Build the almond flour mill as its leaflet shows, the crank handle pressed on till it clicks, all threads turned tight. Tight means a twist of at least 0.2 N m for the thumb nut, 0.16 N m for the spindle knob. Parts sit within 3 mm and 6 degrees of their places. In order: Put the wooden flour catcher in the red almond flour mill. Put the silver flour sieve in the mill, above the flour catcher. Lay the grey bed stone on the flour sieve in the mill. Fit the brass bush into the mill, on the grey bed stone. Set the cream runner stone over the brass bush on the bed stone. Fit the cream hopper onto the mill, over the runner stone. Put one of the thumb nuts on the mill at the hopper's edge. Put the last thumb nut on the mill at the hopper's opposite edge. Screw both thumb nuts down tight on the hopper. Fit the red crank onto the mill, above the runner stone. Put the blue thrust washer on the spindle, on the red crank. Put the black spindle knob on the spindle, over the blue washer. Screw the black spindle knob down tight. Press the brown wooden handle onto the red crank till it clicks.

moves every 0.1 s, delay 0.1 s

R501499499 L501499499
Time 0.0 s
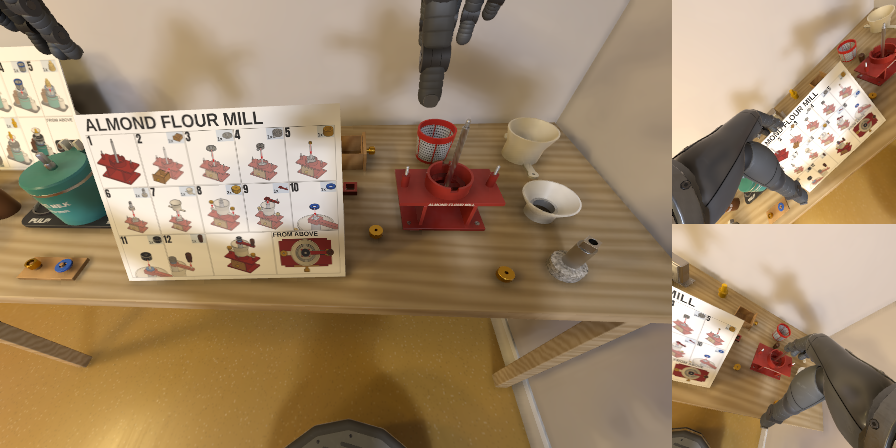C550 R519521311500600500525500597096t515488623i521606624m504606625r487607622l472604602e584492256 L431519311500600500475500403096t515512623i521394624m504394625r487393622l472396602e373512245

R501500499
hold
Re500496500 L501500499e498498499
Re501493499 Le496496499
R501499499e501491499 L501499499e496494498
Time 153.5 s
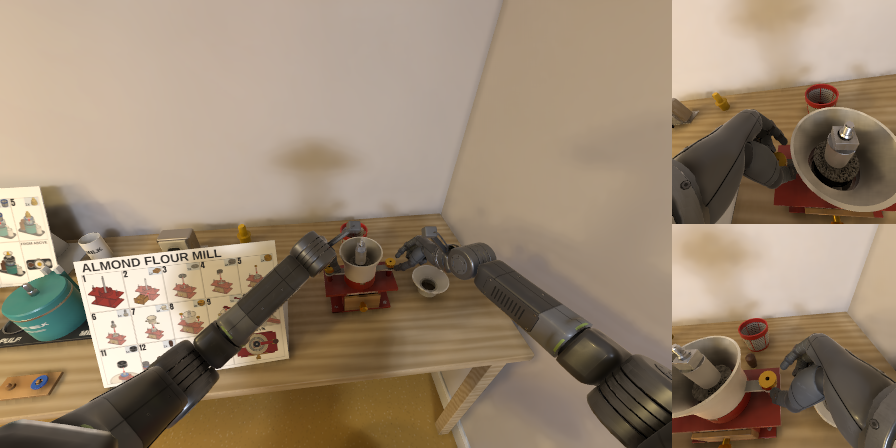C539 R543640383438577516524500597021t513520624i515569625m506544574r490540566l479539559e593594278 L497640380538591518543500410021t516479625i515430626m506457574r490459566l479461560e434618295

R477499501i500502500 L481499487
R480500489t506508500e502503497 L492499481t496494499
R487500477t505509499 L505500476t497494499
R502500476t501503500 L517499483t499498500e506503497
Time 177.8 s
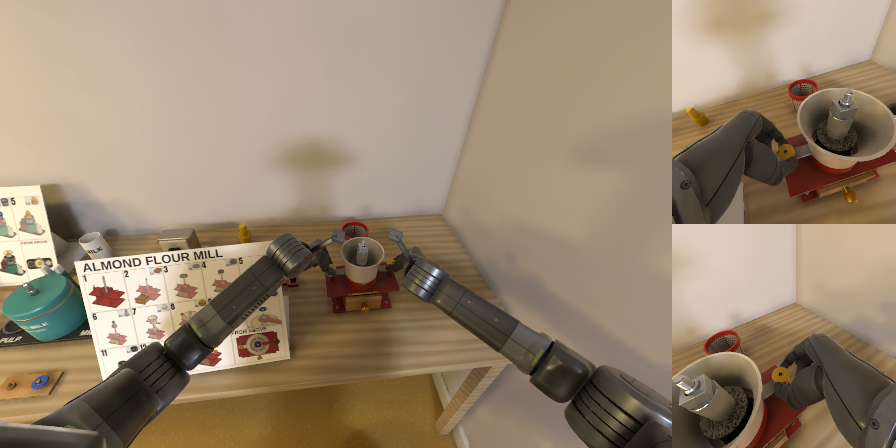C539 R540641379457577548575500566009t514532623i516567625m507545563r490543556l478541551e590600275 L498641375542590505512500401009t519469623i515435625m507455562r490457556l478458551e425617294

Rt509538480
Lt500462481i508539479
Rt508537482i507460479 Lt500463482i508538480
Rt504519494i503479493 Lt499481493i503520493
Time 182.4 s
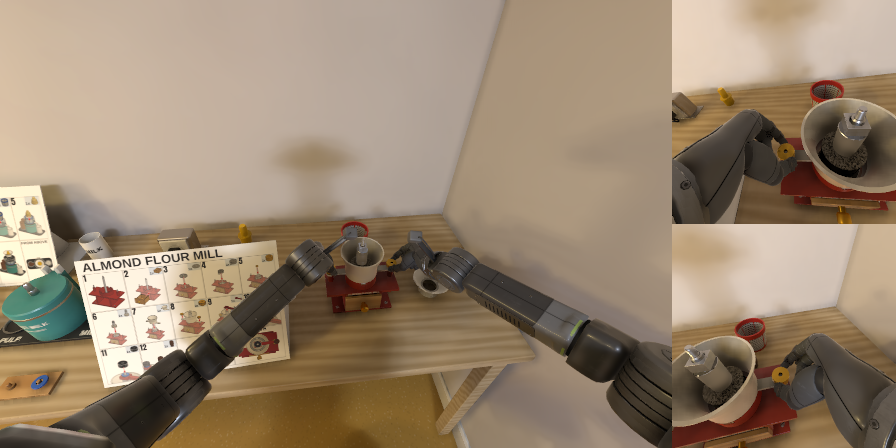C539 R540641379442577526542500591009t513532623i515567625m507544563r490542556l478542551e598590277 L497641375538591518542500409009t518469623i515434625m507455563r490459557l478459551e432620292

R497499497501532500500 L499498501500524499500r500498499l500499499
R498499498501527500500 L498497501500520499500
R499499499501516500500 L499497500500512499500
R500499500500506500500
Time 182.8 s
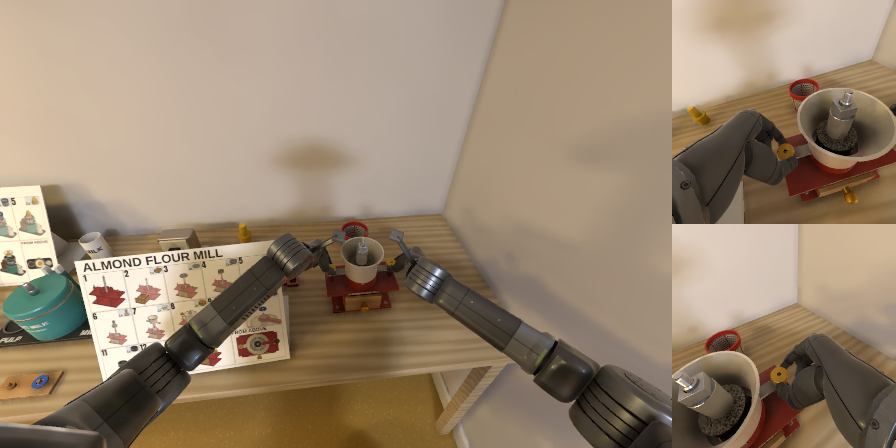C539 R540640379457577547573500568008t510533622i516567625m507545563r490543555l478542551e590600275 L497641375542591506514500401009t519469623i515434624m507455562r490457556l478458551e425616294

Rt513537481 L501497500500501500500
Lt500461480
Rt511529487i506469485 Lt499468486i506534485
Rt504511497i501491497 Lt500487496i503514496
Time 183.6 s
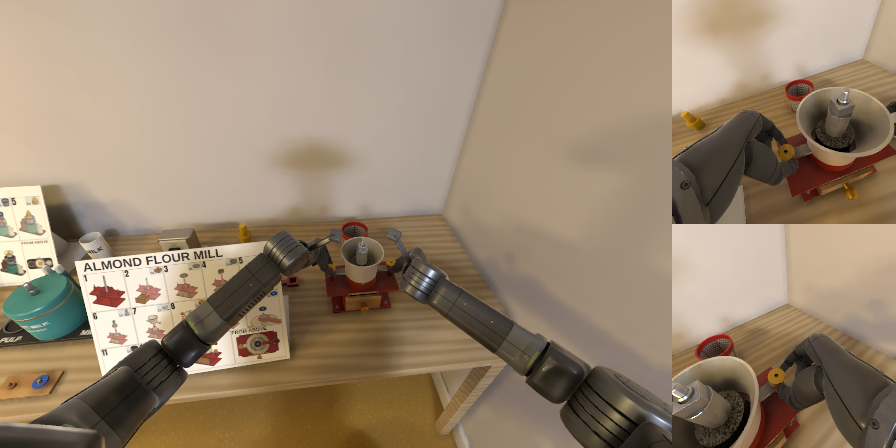C539 R541640379460577550577500564009t507532622i515566625m507545563r490543555l478542551e588601276 L497640376542590504510500401013t519472624i515432625m507455562r490457555l478458550e424616295

Rt504495500i500505500m500500501r500499501l500500501 Lt500503499i500496500
Rt507491502i500506501m500499505r500498504l500498504 Li500498500
Rt508491502i500504501m500500506r500497505l501497504 Li500501500
R500500499500494500500t505495502i500501501m500500506r500499506l500499504 L500499498500496500500t499504501m500501505r500501502l500501501
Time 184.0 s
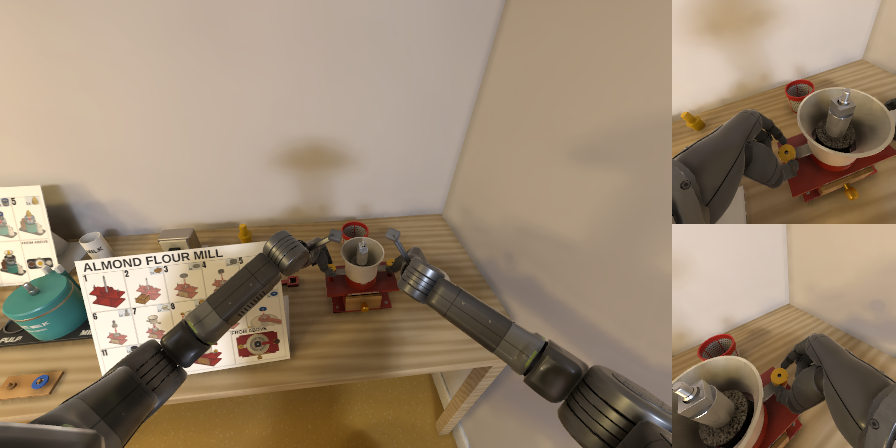C539 R540640379459577550577500564017t511526623i515571625m507545565r490542557l478541552e588601276 L497640376542590504510500401017t519474623i515429625m507455562r490457555l478458550e424616295

R501500500500487500500t501499501i500498500m500500505l500500502e514491499 L501499498500490500500t498503501i500500501m500502507r500502506l501502505
R503500501499477500500t500501500i500498500m500499504r500500502l500500502 L502499497500482500500t497503501m500502508r500502504l501502504
R503499501499469500500i500499500m499499503r500500502 L502499497500476500500i500499500m499500506r500503504l501501506e521508497
R503498501500467500500t500501500r500500502l500500502 L502499497500475500500m499499504r500501505
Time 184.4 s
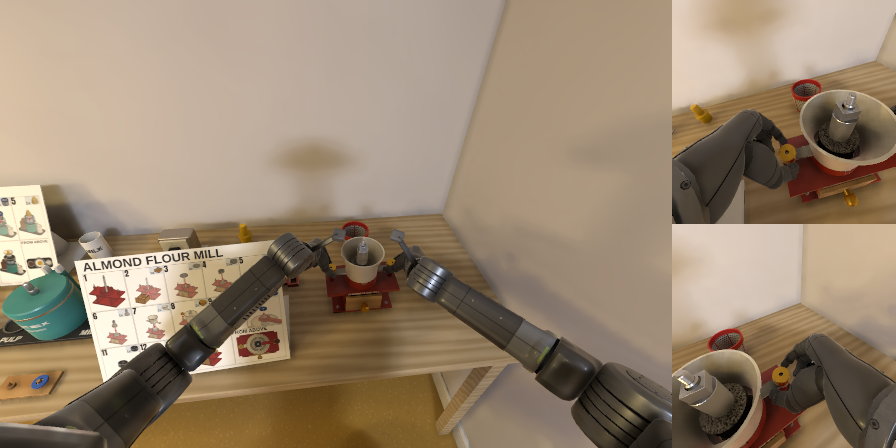C539 R540641379452577541565500576022t515521624i515571625m507544572r490541563l478540556e593598276 L497640375542590509523500403019t517478624i515429626m507457569r490459560l478460554e427618294

R503497502501473501500m500500501r500500502 L501499497500479501500t499500500m500500502l500500504
R502498502500479501500m500500501r500500502l501500502 L500500497500484501500m500500502r500499503
R501498501500481500500e500484509 L500499498500486500500r500500502
R501497501500482500500 L500499499500486500500m500499501
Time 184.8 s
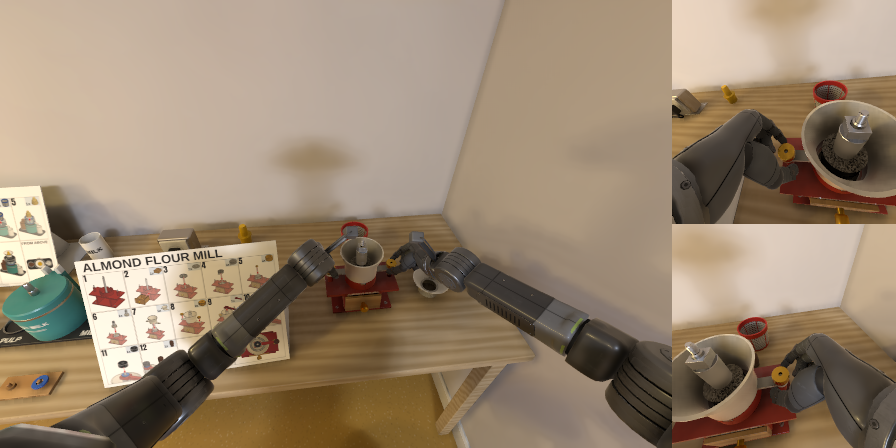C539 R540641379439577520532500595021t515522624i515571626m506544574r490541565l478540558e598587278 L497640375537591521551500414020t515478624i515429625m506457573r490460565l478460559e435620292

R500498501500482500500 L501499499500486500500
R500497502501482500500 L501499498500486501500
R499499500500483500500 L501499498500487500500
R499499499500488500500 L500498499500492500500
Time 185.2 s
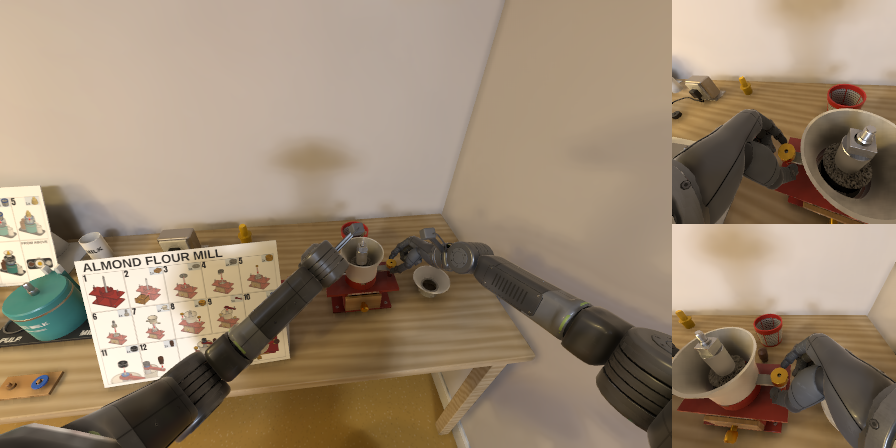C539 R540641380436577503504500600020t515522624i515571626m506543574r490541566l479539559e593588281 L497640375531591529568500427021t515478624i515429625m506456574r490460566l478460559e444622292

hold
R499499498501499500500
hold
hold
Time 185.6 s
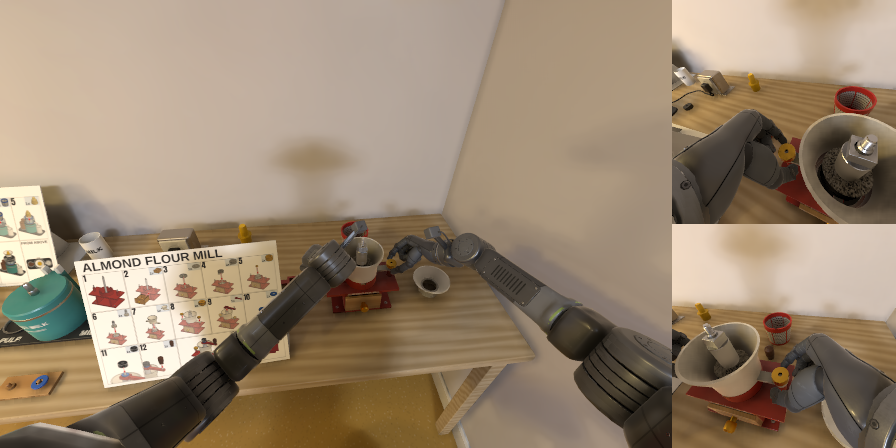C539 R540641379436577498497500600020t515522624i515571626m506543574r490541566l479539559e591588282 L497640375530591530572499430021t515478624i515429625m506456574r490460566l478460559e445621292

L500499499t500495500i500504500
Lt500489500i500510500
L500499499500501500500t500495499i500505499
L500499499t502483495i503517495m500500498r500499498l501500498
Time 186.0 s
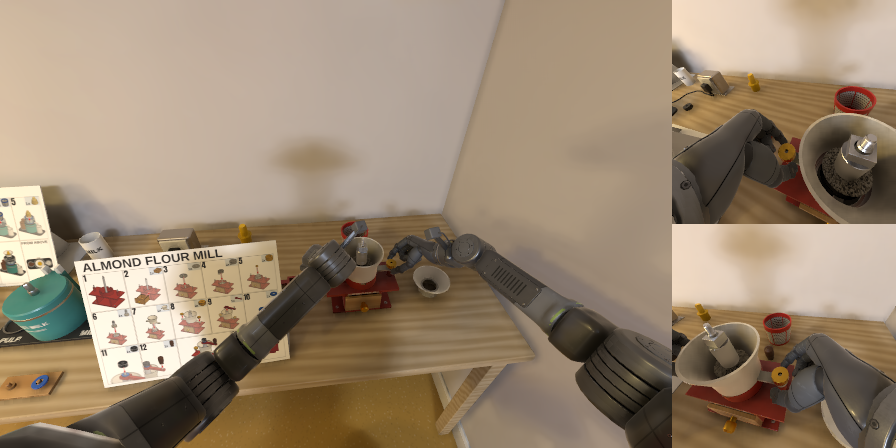C539 R540641379436577498497500600020t515522624i515571626m506543574r490541566l479539559e592589282 L497640375530591530572500430014t515473624i515432626m506456574r490460566l478460559e445621292

L500499499500502500500t504469487i506532486m500500497r500500497
Lt505461480i507540479m500500497r500500497l501500497
Lt505462481i507539479m500500497r500500497
L500498499501503500500t505460480i508541478m500500497r500500497l500500498
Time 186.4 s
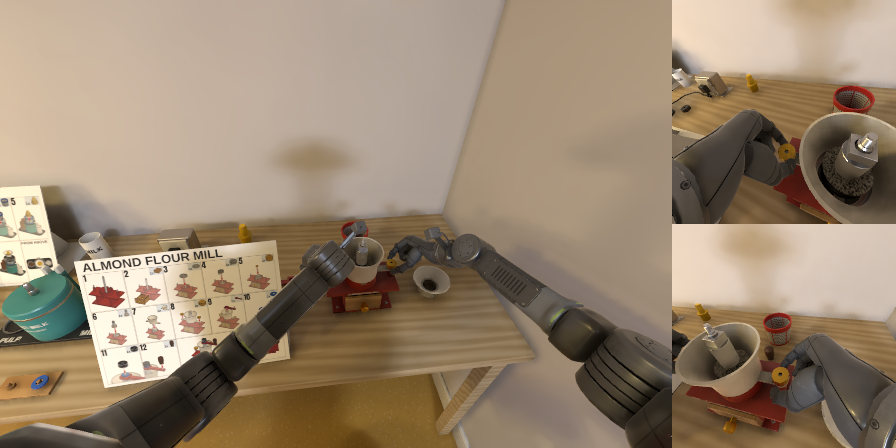C539 R540641379436577498497500600020t515522624i515571626m506543574r490541566l479539559e592589282 L497640375530591529570499429009t515469623i515434625m506456571r490460563l479460557e444621292

L499498500501513500500m500500497r500500497l500500498
L499499501500525500500m500500497r500500497l500500498e470496501
L498499501500531500500
L499498501500532499500m500500497r500499497l500499498
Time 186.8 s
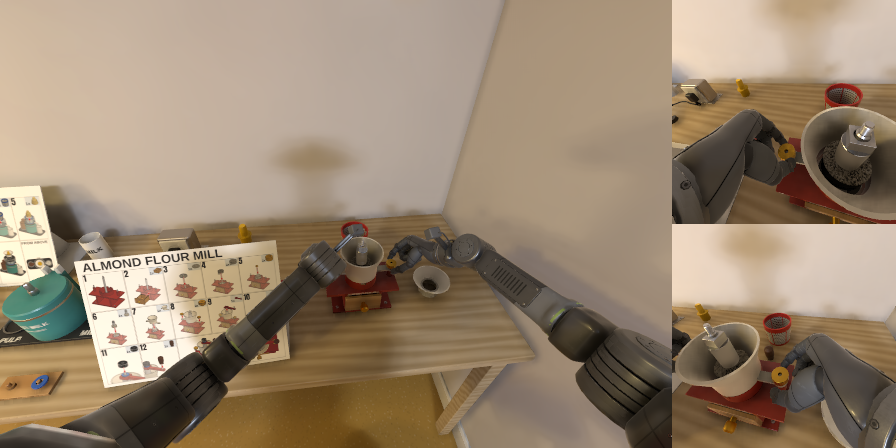C539 R540641379436577499497500600020t515522624i515571626m506543574r490541566l479539559e592589282 L497640375534591524557500418009t517469624i515434625m507456568r490460560l479460554e438621292

L500498502500532499500
L501498502500530499500m500500497l500499498
R500499499 L501497501500520499500
Lt498460479i508540479m500499498r499499499l500499499
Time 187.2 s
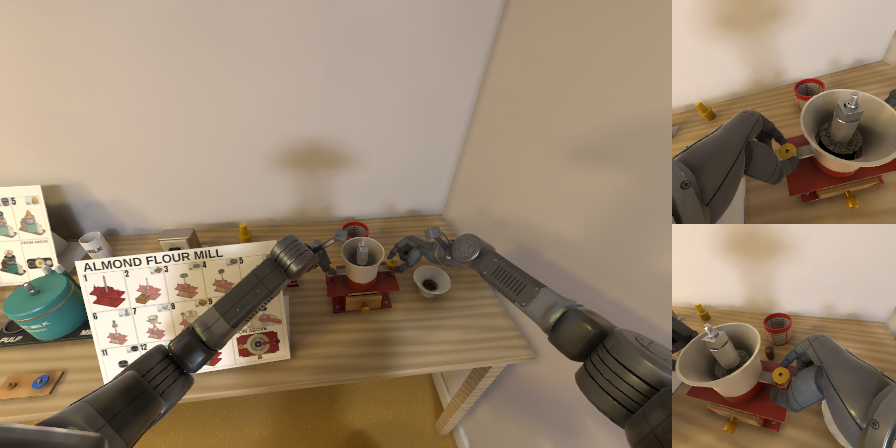C539 R541641380436577499497500600020t515522624i515571626m506543574r490541566l479539559e592589282 L497641375541591507518500402009t521469624i515435624m507456564r490459557l478459552e426617294

hold
hold
Lt497478492i504522492
L502497499500501500500t501500500i500501500r501500500
Lt500501500i500499500m500501501
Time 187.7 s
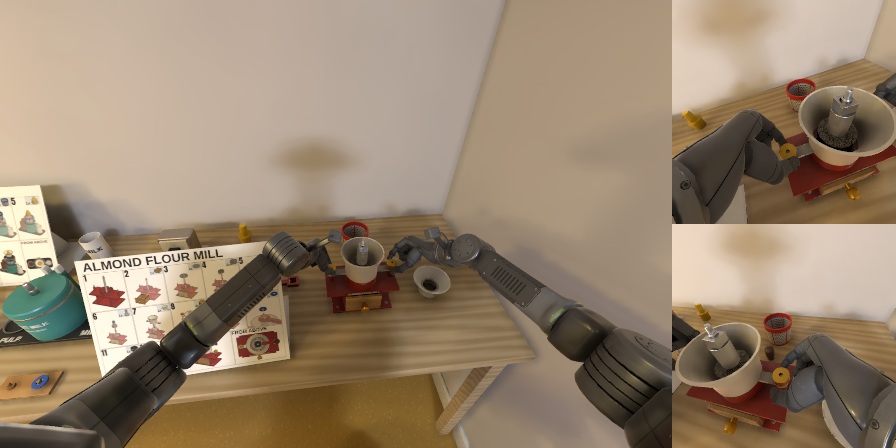C539 R540641379436577498497500600020t515522624i515571626m506543574r490541566l479539559e592589282 L497641375542591505511500401010t522470624i515435624m507455562r490458556l478458551e424616294

Lt500501500i500498500
Lt500501500i500499500
Lt500502500i500498500
Lt497507500i500495500m500500504r499500503l500501501
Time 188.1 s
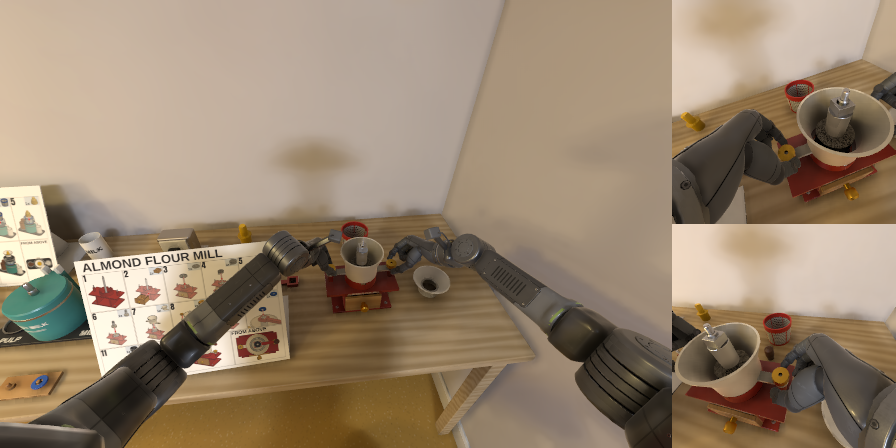C539 R540641379436577499497500600020t515522624i515571626m506543574r490541566l479539559e592589282 L497640375542591504510500400013t522472624i515432625m507456563r491458556l478458551e424616294

Lt495506500i500494500m500500506r499501504l501503503
Lt495504500i500497501m500500506l501503504
Lt496501500i500501501m500500506r500501506l501501505
L501499499500497500500m500500505l500500504
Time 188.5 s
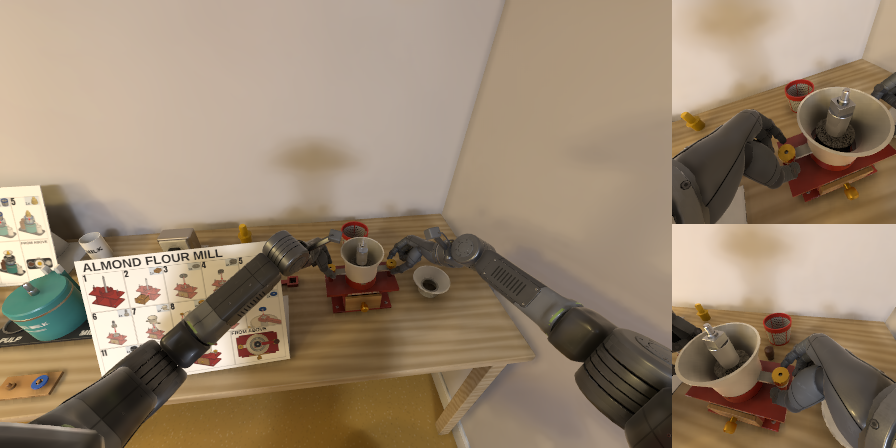C539 R540641379436577499497500600020t515522624i515571626m506543574r490541566l479539559e592589282 L497640375542591504510500400022t518478624i515426625m507456569r490459560l479461554e424616294

L501499498500493500500m500500502r500500504
L501499497500486500500m499500502l500500502e510505498
L500499497500476500500r500500501
L502499497500469500500m500500501
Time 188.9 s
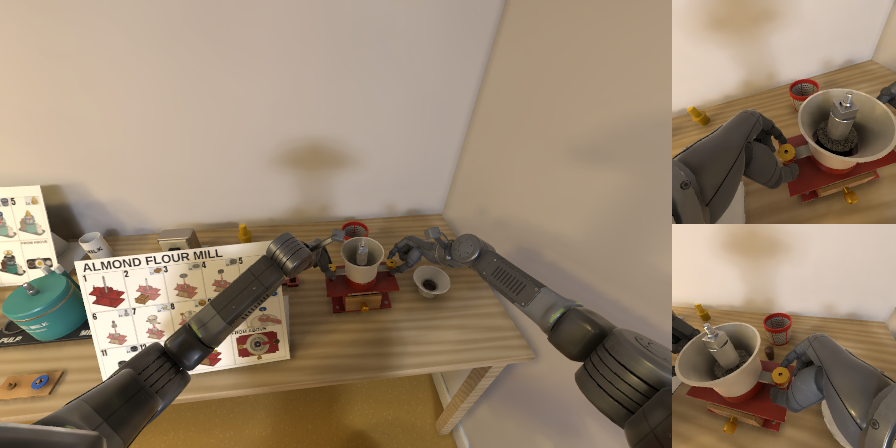C539 R540641379436577498497500600020t515522624i515571626m506543574r490541566l479539559e592589282 L497640375542591508520500402021t516478624i515428626m506457573r490460565l478461558e426617294

L502499496500466500500
L502499497500471501500
L501499497500479501500
L500499499500488500500
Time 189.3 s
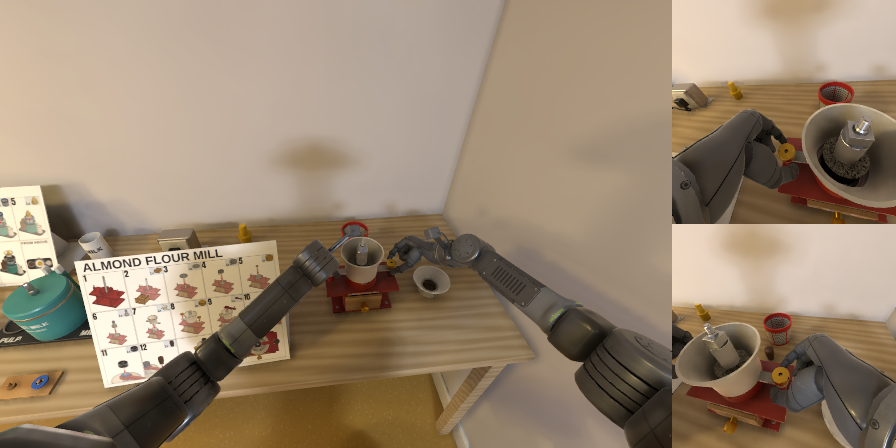C539 R540641380436577499497500600020t515522624i515571626m506543574r490541566l479539559e591589282 L497640375535590524558499419021t516478624i515428626m506457574r490460566l479461559e438621292

L499499499500495500500
L499499499
hold
hold
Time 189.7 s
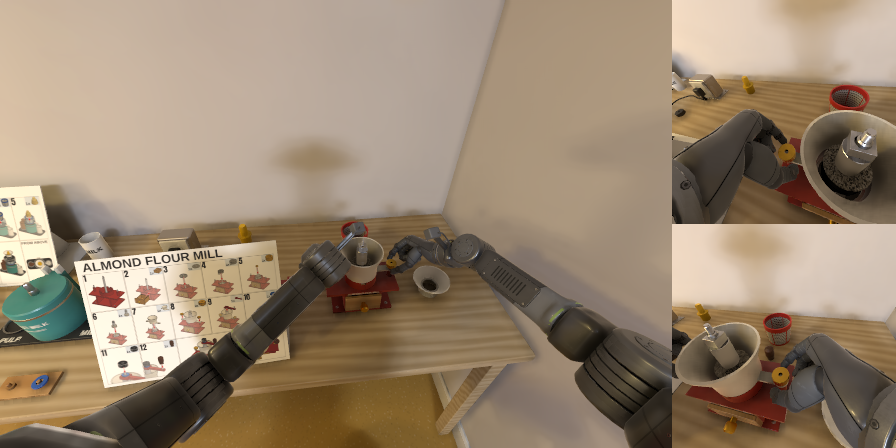C539 R540641379436577498497500600020t515522624i515571626m506543574r490541566l479539559e591589282 L497640375532591528567500425021t516478624i515428626m506457574r490460566l479461559e442622292

Lt499497500i500504500
L500499499500501500500t499492500i500506500
Lt499490500i500507500
L500499499500501500500t500496500i500502499
L500499499500501500500t500501500i500504499
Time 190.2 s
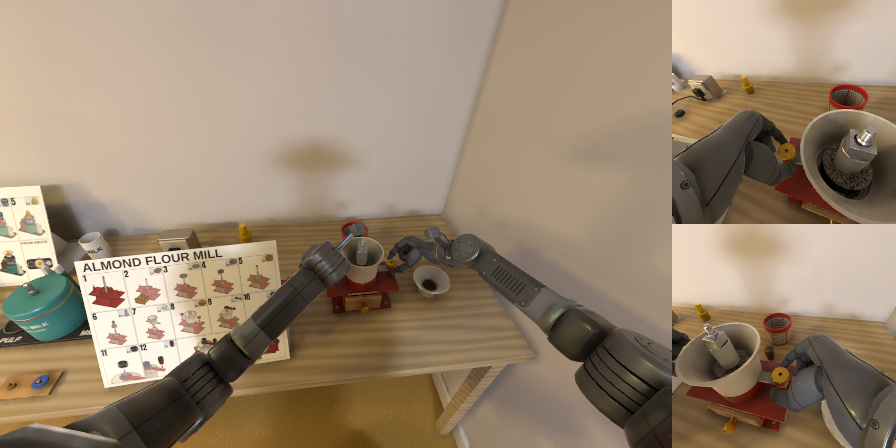C539 R540641379436577499497500600020t515522624i515571626m506543574r490541566l479539559e591589282 L497640375532591528566500425013t515472624i515431626m507457574r490460566l479461559e442622292

Lt502485495i503520494m500500499r500500499l500500499
L500499499500501500500t504468487i506535486m500500497r500500497l501500498
L500499499500503500500t506457478i509544476m500500497l501499497
L500498499500511500500m500500497r500500497
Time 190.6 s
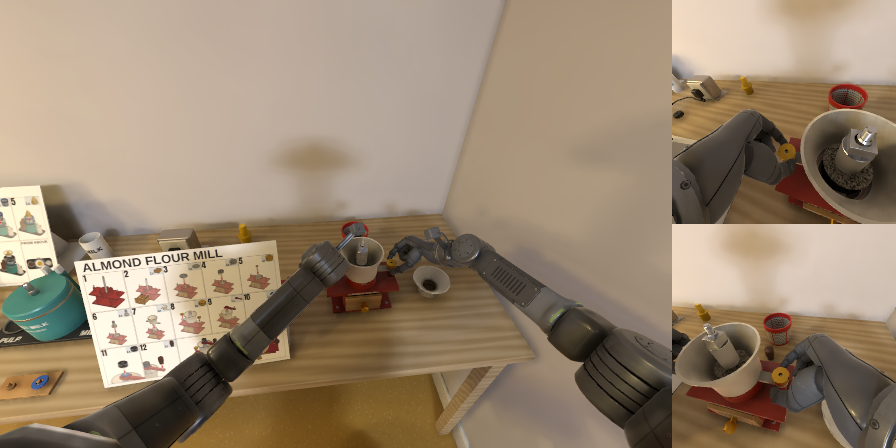C539 R540641379436577498497500600020t515522624i515571626m506543574r490541566l479539559e592589281 L497641375532591527565500424009t515470624i516434625m507457572r490460564l479461558e442621292

L499498499500520500500t505459478m500500497r500500497l501500498e474496502
L498498500500525499500m500500497r500500497l500500498
L498498501500526499500t503461480i509543477m500500497r500500497l500500498
L499497501500525499500t501462480i509541478m500500497r500499497l500500498
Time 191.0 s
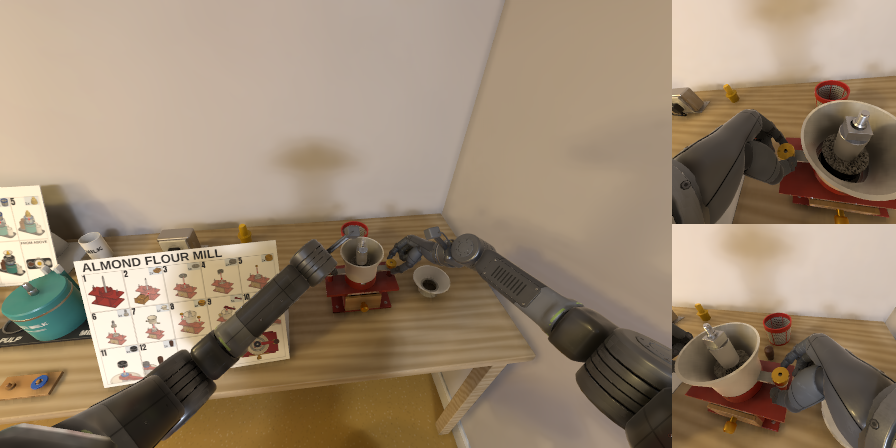C539 R540640379436577498497500600020t515522624i515571626m506543574r490541566l479539559e592588281 L497640375538591517543499410008t519468624i515434625m507456568r490460560l479460555e431619293

L499497501501524500500t499463481i508540480m500500497r500499497l500499498
L500497500501516499500t498464482i508539481m500500497l500499498
Lt497465483i508538482r500499498
Lt495466484i507537483m500499498l500499499
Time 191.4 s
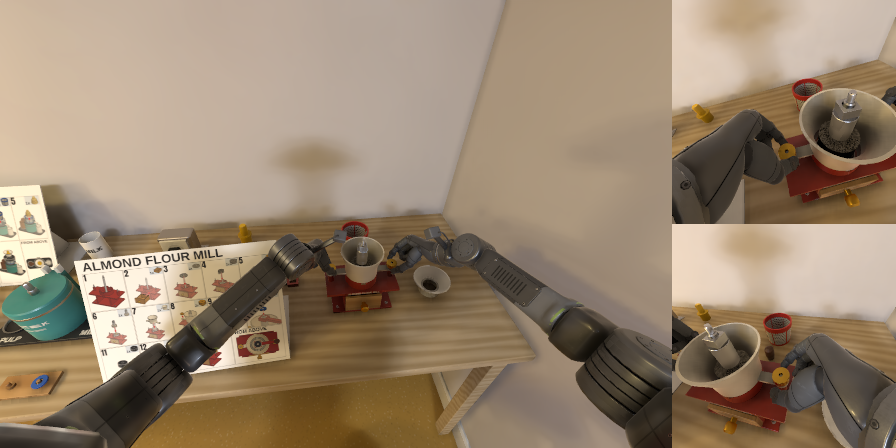C539 R540640379436577499497500600020t515522624i515571626m506543574r490541566l479539559e592588281 L497641375542591508518500402009t521469624i515434625m507456565r490459557l478459552e425617293

Li507536483r500499499
Lt495467484r499498499
Lt496468485i507535484
Lt498476491i504526490r500499500
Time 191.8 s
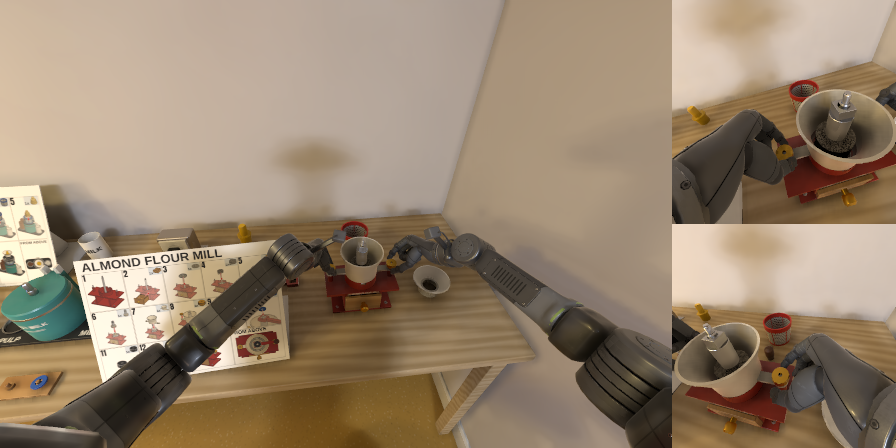C539 R540641379436577498497500600020t515522624i515571626m506543574r490541566l479539559e591588281 L498640375543590508517500401008t517468624i515435625m507455563r490458556l478459551e425617293

Lt500492498i501509498r500501500
Lt501501500i501500500
Lt501501500i500499500r500501500
Lt500501500i500499500
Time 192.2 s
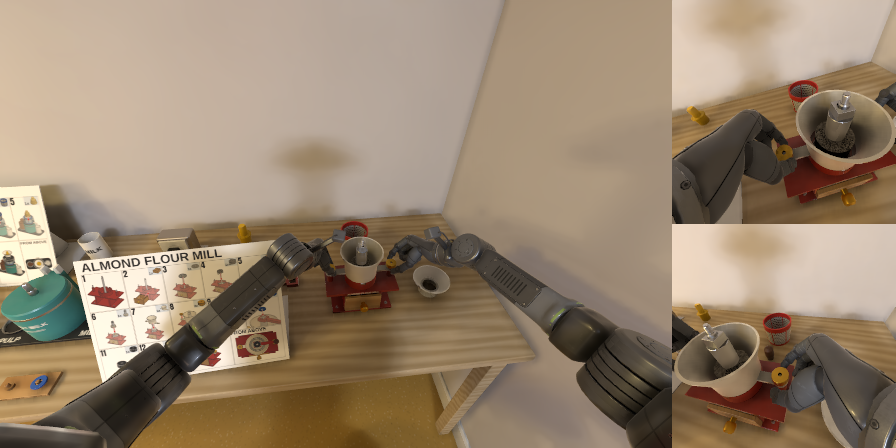C539 R540640379436577498497500600020t515522624i515571626m506543574r490541566l479539559e592588281 L498640375543590508517500401010t517470624i515434626m507455563r490458556l478458551e425617293

Lt500502500i500499500
Lt499507499i500496499m500500502r500500501l500501501
Lt498509500i500495499m500501506r500501502l500500503
Lt498505500m500502507r500501506l500501503
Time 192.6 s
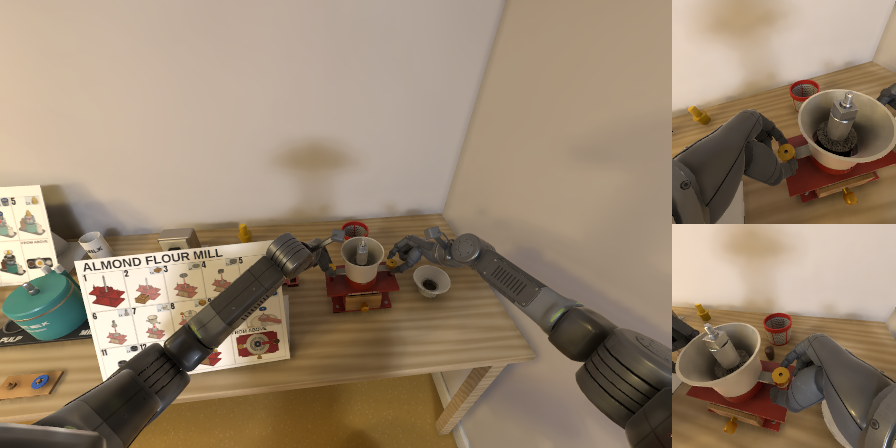C539 R540640379436577499497500600020t515522624i515571626m506543574r490541566l479539559e592589282 L497640375542590507517500401015t517473624i515430626m507455563r490458556l478459551e425617294

Li500499500m499501507l501502506
Li500502500m499500505
L501499499500496501500r500500502l501501504
L501499498500490501500m500499502r500500502
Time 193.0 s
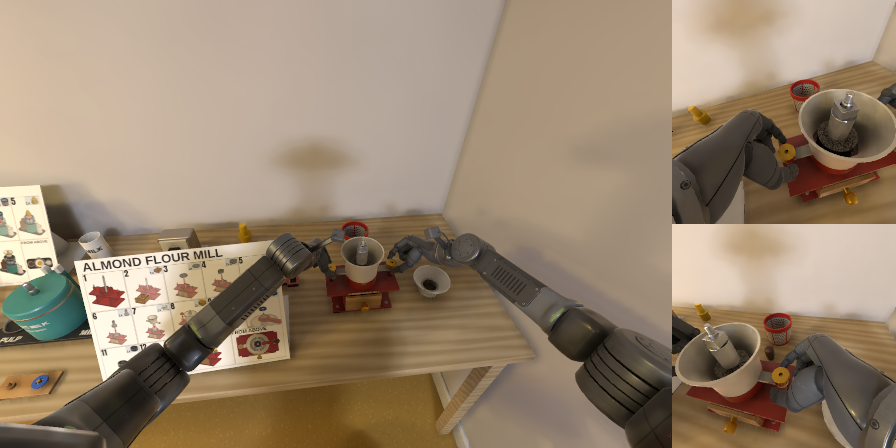C539 R540640379436577499497500600020t515522624i515571626m506543574r490541566l479539559e592589282 L497640375542590507517500402021t515478624i515428625m506457573r490459563l479461558e426617294

L502499497500480500500r500500502
L501499496500472500500r500500502e527509497
L502499496500467500500e534508498
L502498497500468500500r500500501e536505500
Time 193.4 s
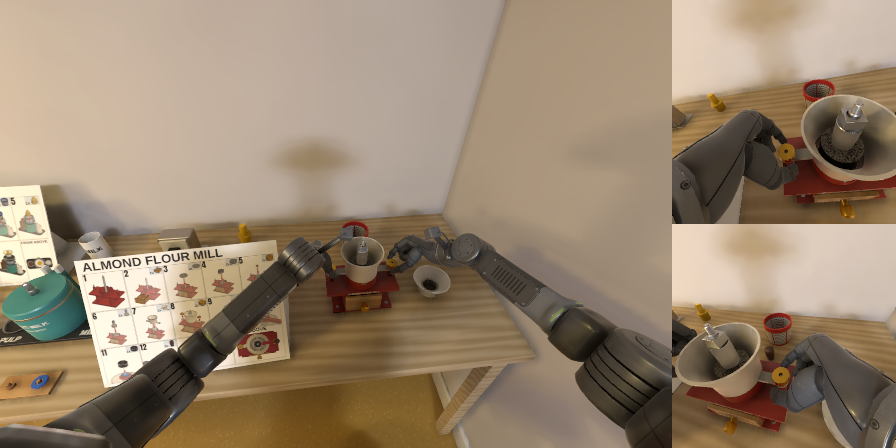C539 R540640379436577498497500600020t515522624i515571626m506543574r490541566l479539559e592589282 L497640375539591517540500409021t515478624i515428625m506456574r490459565l479461559e432620292

L501499498500475500500
L500499498500483500500
L500499499
L500499499500497500500
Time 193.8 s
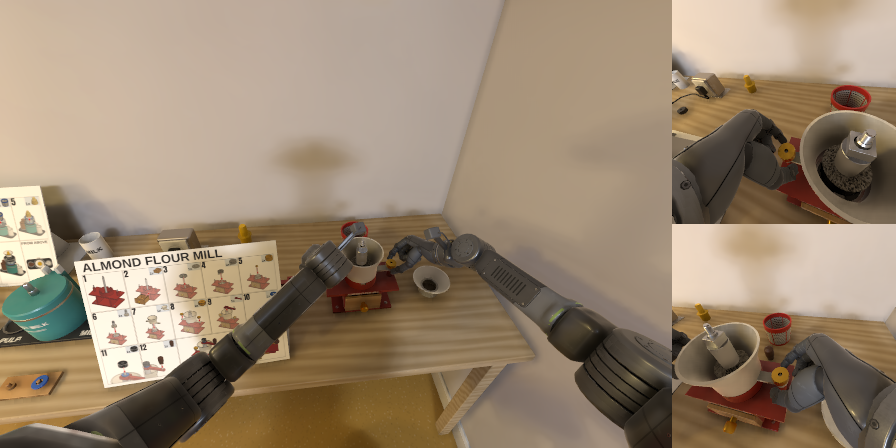C539 R540641380436577499497500600020t515522624i515571626m506543574r490541566l479539559e591589282 L497640375531590529570500428021t515478624i515428625m506456574r490459566l479461559e443622292

hold
hold
hold
R500498499500505500500 L500499500500504500500
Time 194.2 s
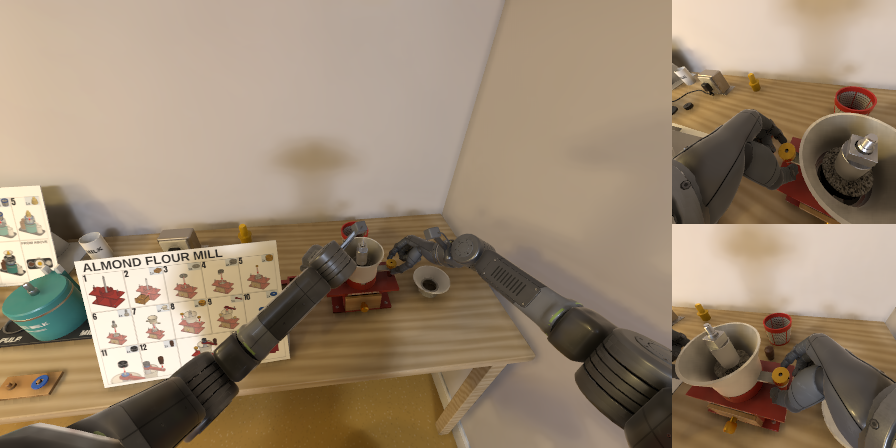C539 R540641379436577498497500600020t515522624i515571626m506543574r490541566l479539559e591589282 L497640375530590530572499430021t515478624i515428625m506456574r490459566l479461559e445622292

R500498498500510500500 L500498500500508500500
R500499497500512500500e514488498 L499498499
R499499497500511500500
R499498498500507500500
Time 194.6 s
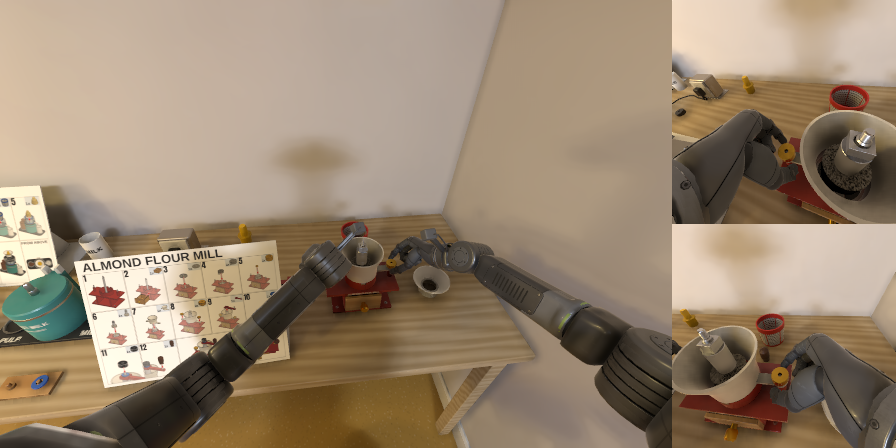C539 R540641379436577506510500600020t515522624i515571626m506543574r490541566l479539559e595586281 L497640375532591528567499426021t515478624i515428625m506456574r490459566l479461559e442621292

hold
R500499499500501500500
hold
hold
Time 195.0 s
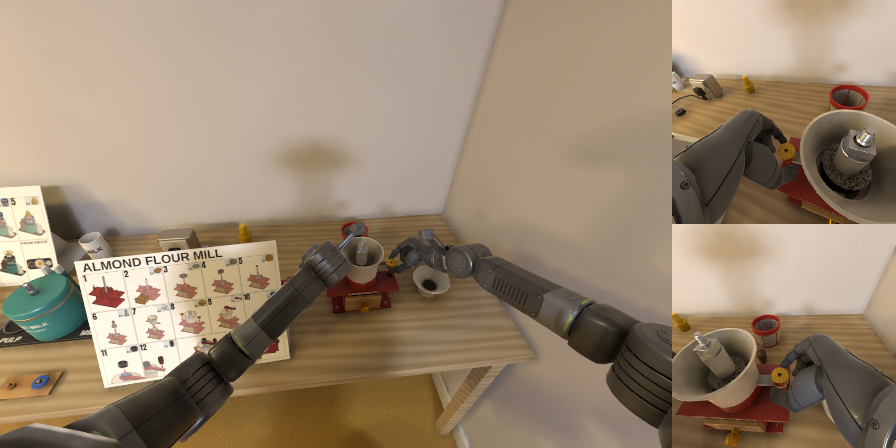C539 R540641379437577510515500599020t515522624i515571626m506543574r490541566l479539559e597584281 L497640375532591528567499426021t515478624i515428625m506456574r490459566l479461559e442621292

hold
hold
hold
L499500500
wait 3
Rt500506500i500494500 L499499499500501500500t500495500i500504500
R499499499500501500500t500510500 Lt500490500i500509500
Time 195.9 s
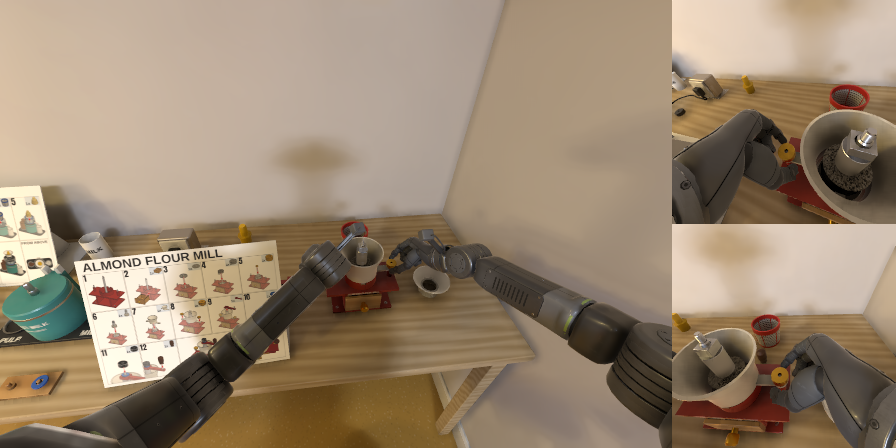C539 R540641379437577510515500599020t515522624i515571626m506543574r490541566l479539559e597584281 L497641375532591528567499426021t515478624i515428625m506456574r490459566l479461559e442621292

Rt500505500i500494500 L500498499500501500500t500495500i500506500
R499499499500501500500t500505500i500499500 L500498499500501500500t500492498i501509498m500500499r500500499l500500499
Rt501515495i502482494m500500499r500500499 Lt502477492i504524491m500500497r500500497l500500498
R500499498500501500500t503531487i505467486m500500497r500500497l500500498 L500499499501501500500t504463482i507538481l501500497
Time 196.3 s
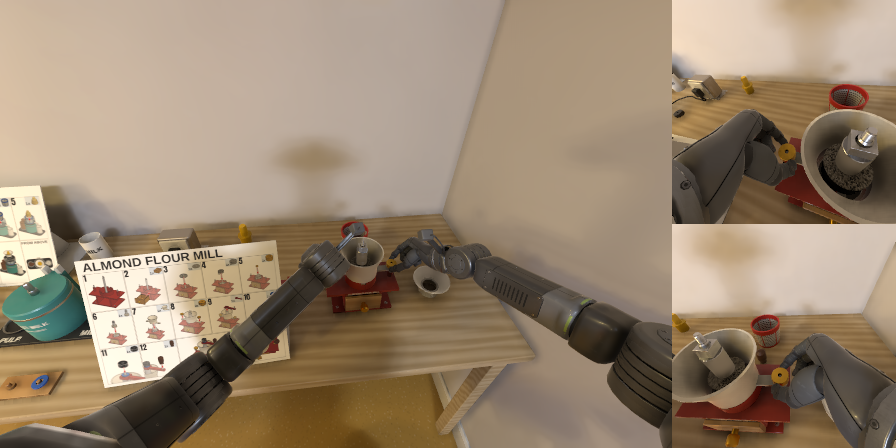C539 R540641380437577510516500599013t515528625i515568626m506543574r490541566l479539559e597583281 L497640375532591527566499425012t515472624i515432625m506456574r490459565l479461559e442621292

Rt505542478i508458477 Lt504462481i507539480m500500497r500500497
R500498498500502500500m500500497r500500497l501500497 L500498499500502500500t504463482i507538481m500500497r500500497l501499497
R500498498500507500500t505541478i507457476m500500497r500500497e502500499 L499498499500507500500t504467486i506535484m500500497
R499498497500512500500i508457476m500500497r500500497l501501498 L498498500500513500500t502475491i504529489m500500497r500500497l500500498
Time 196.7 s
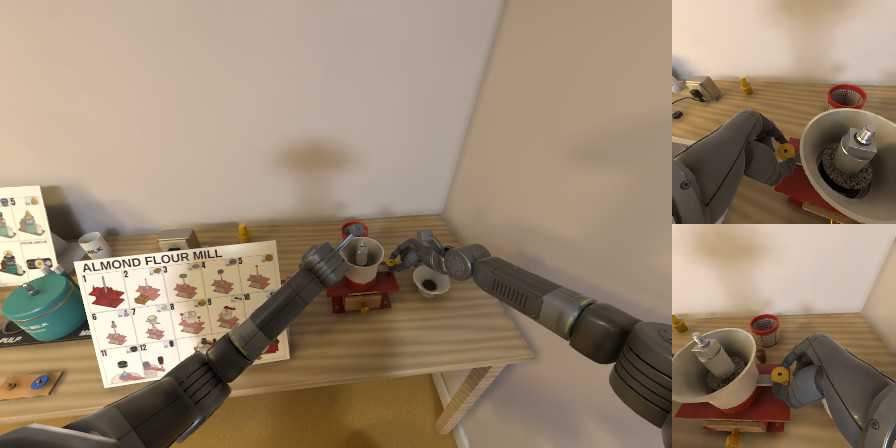C539 R540641379437577511517500599009t515531624i516566625m506544571r490541563l479539557e597583281 L497641375532591527565500424009t516469623i516434625m506456570r490460561l479461556e441621292

R499499497500516500500t506538480i507459478m500500497r500500497l500500498 L498498499500516500500t502475491i504527490m500500497l500500498
R499499497500519500500t507536483i507460480m500500497r500500497l500500498 L499498500500519500500t501478492i502523491m500500497r500499497l500500498
R500499497500523500500t508534484m500500497l500500498 L499499500500523500500t501473489i503527489m500500497l500499498
R500499497501525500500i507461481m500500497r500501498l500501498 L498499500500525500500t501469486i506531486e472490505
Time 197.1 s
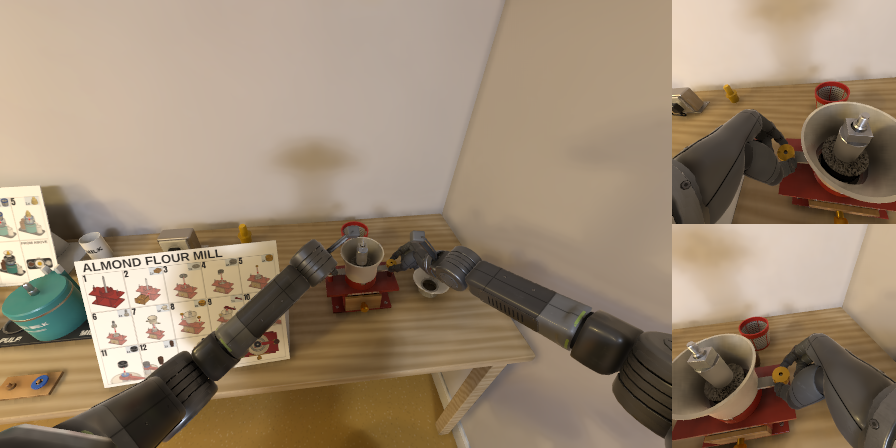C539 R540641379440577523536501593008t512533623i516567626m506544567r490540559l479540554e598587278 L497640375537591520547500412010t517470624i515435625m506456566r490459558l479460553e435620292

R500499497501526500500t510532485i506461481 L499498500500525499500t501465483i506534483m500499498r499499499l500499499
R501499498501519499500i506462482m500501498r499501498l500501499 L500498500500517499500t500461480i507538480l500499499
Rt512531486l500501499 Lt499459479i508539479r500499499
L501498499500502500500r500499499
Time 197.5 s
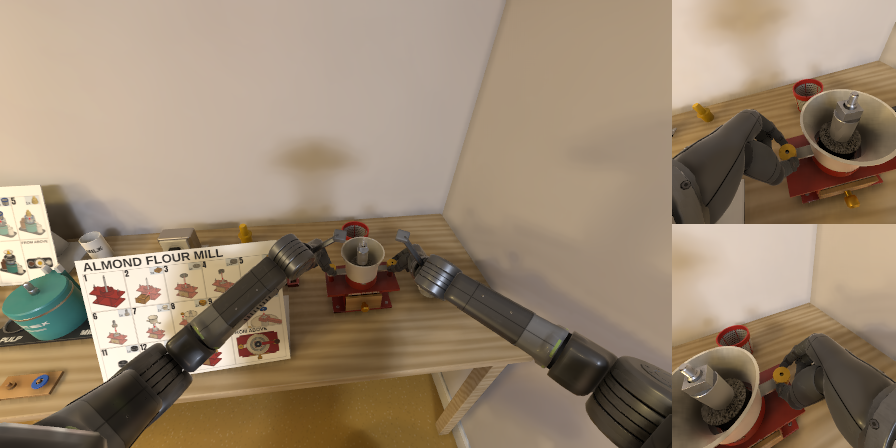C539 R540640379450577540563500578008t509533623i516567626m506544564r490541557l479541552e595596276 L497641375542590508519500402010t521470624i515436624m506455563r490458557l478459551e426617294

Rt514531486r500502499 Lr500499499
hold
Lt497460479
Rt509529488i505470487 Lt497466484i506534484
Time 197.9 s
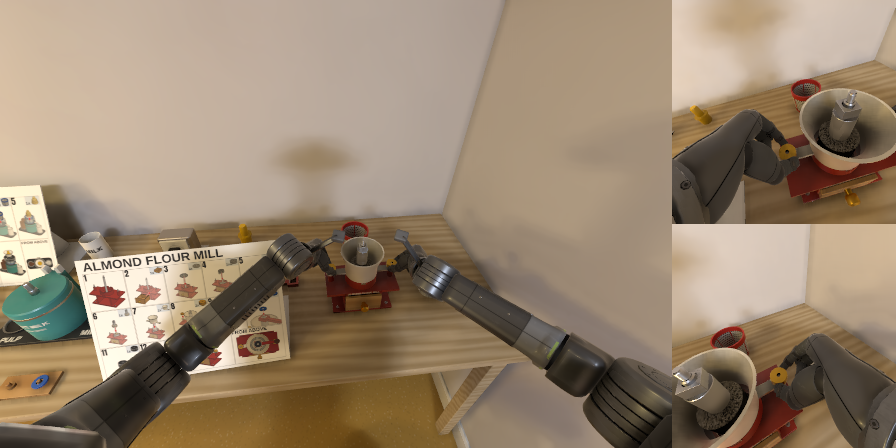C539 R541641379452577541565500576009t513531623i516565625m506545563r490543556l478542551e594596276 L497641376542591508518500402010t521470624i515435624m506455563r490457556l478459551e425617294

Rt503513496i501487496 Lt498485495i503515495
Rt499500500i500501500 Lt500501500i500499500
Rt499500500i500501500 Li500499500
Rt501499500i501502500 Lt500501500i500499500
Rt501499500i500502500 Lt500501500i500499500
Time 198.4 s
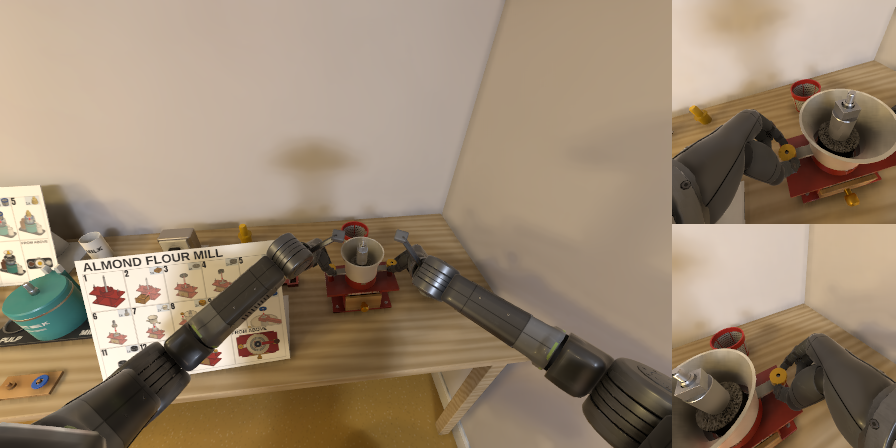C539 R541640379452577542565499576012t512529624i515567625m506545563r490543556l478542551e594596276 L497640376542590508518500402013t521472624i515433625m506455563r490457556l478459551e425617294

Rt501496500i500504500m500500501r500499501 Lt500504500i500497500m500500501r500500501
Rt503493500i500505500m500499505r500498504l500498504 Lt497506500i500494500m500501505r500501502l501502503
Ri500503500m500500506l500499503 Lt495505500m500500506r500502506l500502505
Rt502497500m500500506r500499507l500499506 Li500499500m500500506r500501504
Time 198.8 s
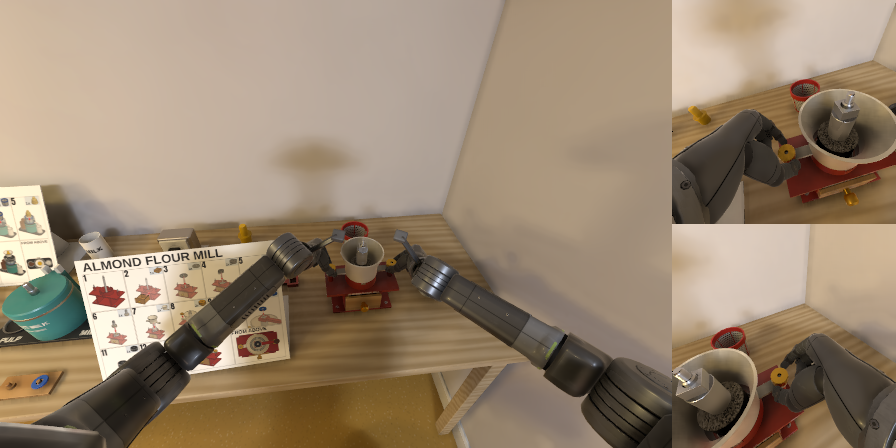C539 R540641379452577542565499576018t513524624i515571625m506544565r490542557l478541552e594596276 L497640376542590507517500401018t521476624i515429625m506456565r490458557l479459552e425617294

Rt501500501i500499500m500500506r500499505l501499504 Lt497501500m500500506
R501499499500494501500r500499505l501499504 Lm500501505r500500502l501500502
R501499500500488500500m500500503r500500502 Lt499500500
R502499501500483500500r500500502 Lr500500502
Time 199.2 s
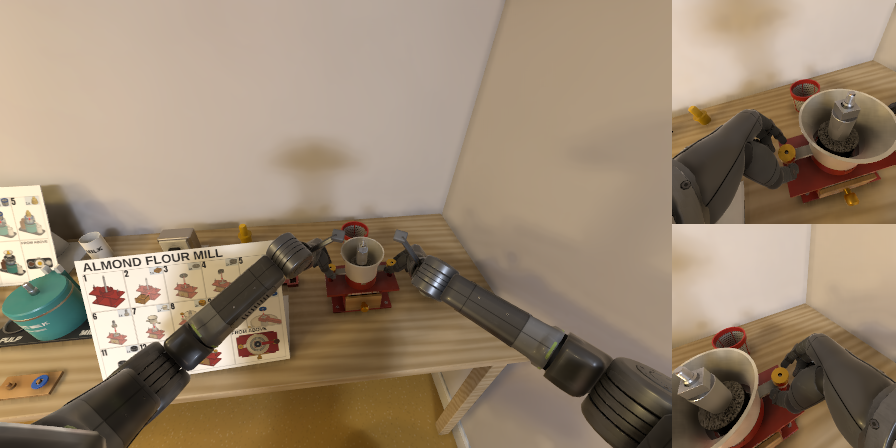C539 R540641379450577540563500578021t515522625i515571625m506544573r490540564l479539558e594596276 L497640376542590507517500401021t516478624i515428625m506456573r490459561l478461556e425617294

R501499501500480500500m500500501r500500501 Lr500500502l500500502
R502499501500479500500 Lr500500502
R502498501500480500500 Lr500500502l500500502
R502498501500481500500e502478510
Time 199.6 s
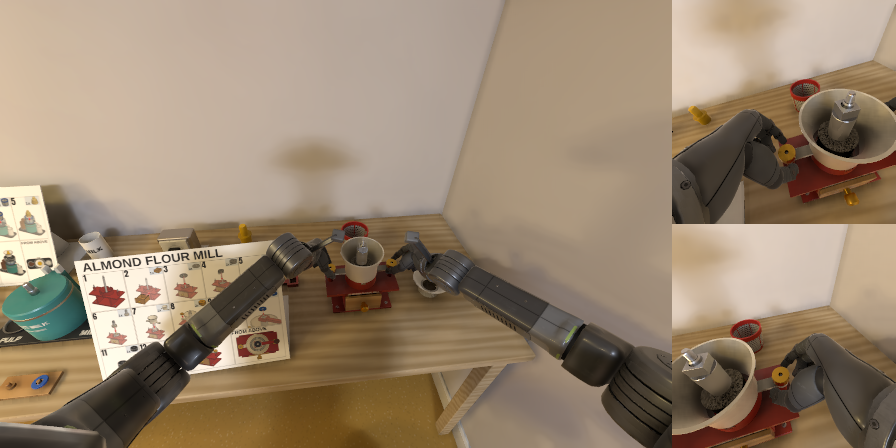C539 R540641379442577526540500592021t515522625i516571625m506544574r490540566l479539559e598590277 L497640376542590507517500401021t516478624i515428625m506457574r490459564l479461558e425617294

R502498501500482500500 Lr500501501
R500498500500485500500 Lr500501501
R500497500
R499498498500497501500
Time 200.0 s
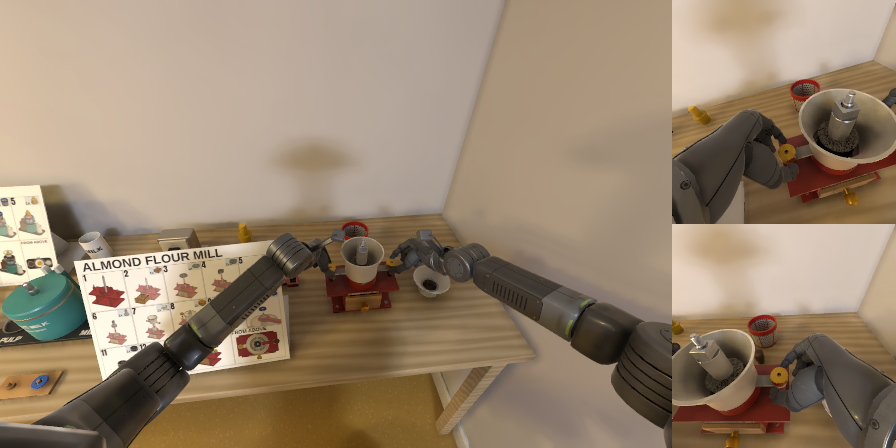C539 R541640380437577511517500598021t515522625i516571625m506544574r490540566l479539559e598583281 L497640375542590507517500401021t516478624i515428625m506457574r490460566l479461560e425617294

hold
hold
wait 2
R499500499
hold
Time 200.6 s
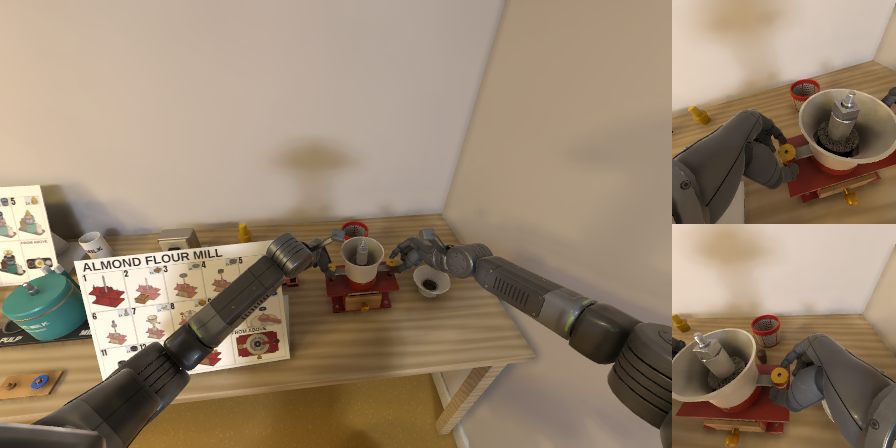C539 R540640379436577510515500599021t515522625i516571625m506544574r490540566l479539559e597583281 L497640376542590507517500401021t516478624i515428625m506457574r490460566l479461560e425617294

R499499498
hold
hold
R500499499
